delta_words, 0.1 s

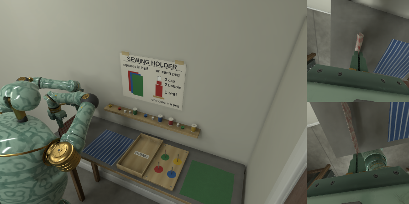R -594 806 986, 1 100 0, 90 -1 -43, 2. L -524 805 1138, 0 100 0, 91 0 -42, 2. Base. Camera 1749, 0 53 85, 100 -1 0

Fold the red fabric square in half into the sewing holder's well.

R up 17 tipaway 0 close 1 L up 17 tipaway 0 close 1
